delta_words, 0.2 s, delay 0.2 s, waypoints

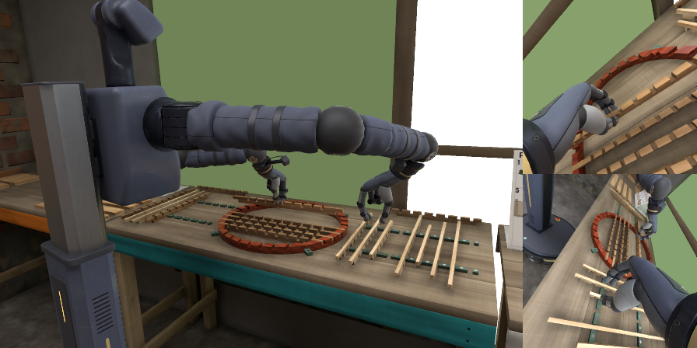R 289 355 933, 0 100 0, -77 0 64, 24, tips 15 27 124, 23 67 126, 6 67 126, -10 40 66, -21 39 59. L 46 409 1284, 2 100 -1, -55 0 -83, 7, tips 15 -35 124, 24 -58 125, 6 -57 125, -9 -40 59, -20 -38 54. Base. Camera 1269, -1 23 97, 100 4 0

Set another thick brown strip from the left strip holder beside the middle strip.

R up 1 tipaway 0 open 1t500500500i500500500m500500500r500500499l501500499 L right 11 down 18 near 7 ccw 4 close 7t502484494i499507497m500509496r500499501l501500500 B500500500
